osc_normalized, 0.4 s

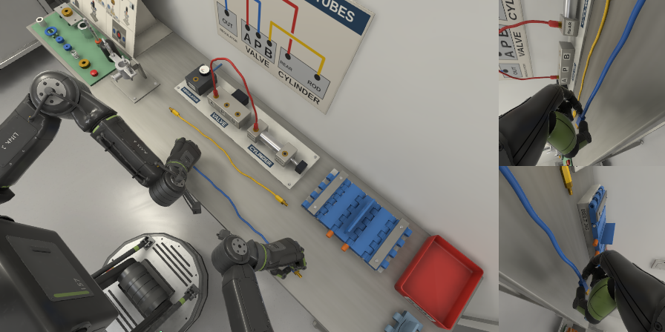R 455 -379 39, -8 -68 -72, 100 -10 -2, 2, tips 18 34 106, 19 57 107, 7 44 66, -10 42 58, -22 41 53. L 469 83 39, -3 68 -73, -100 -2 2, 2, tips 18 -33 107, 20 -57 108, 6 -44 66, -10 -42 59, -22 -41 53. Base. Camera 363 -298 789, 28 25 -93, 69 -73 1

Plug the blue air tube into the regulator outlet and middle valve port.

[0.188, 0.404, 0.160, 0.382, -0.074, -0.217, 1.00, 0.000, 0.000, 0.000, 0.000, 0.000, 0.000, 0.000, 0.007, -0.013, 0.002, 0.007, -0.013, -0.003, 0.007, -0.006, 0.179, 0.270, 0.161, -0.377, -0.027, 0.169, 1.00, 0.000, 0.000, 0.000, 0.000, 0.000, 0.000, 0.000, 0.002, -0.006, 0.000, -0.001, -0.008, -0.002, -0.003, -0.007, 0.000, 0.000, 0.000]
